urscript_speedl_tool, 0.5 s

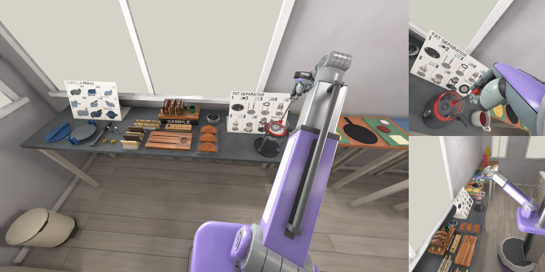R 437 381 593, -1 100 0, 24 0 97, 5, tips 15 36 122, 24 55 121, 6 58 123, -8 29 66, -17 31 59. Base. Head 5 48. Camera 780, 0 74 67, 100 0 0

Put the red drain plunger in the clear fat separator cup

speedl(in_tool([0.000, 0.001, 0.135, 0.00, 0.00, 0.00]), a=5)
rq_move(255)
set_thumb([0.000, 0.000, 0.000])
set_index([0.000, 0.000, 0.000])
set_middle([0.000, 0.000, 0.000])
set_ring([0.000, 0.000, 0.000])
set_little([0.000, 0.000, 0.000])
set_base([0.000, 0.000, 0.000])
set_head([0.00, 0.00])
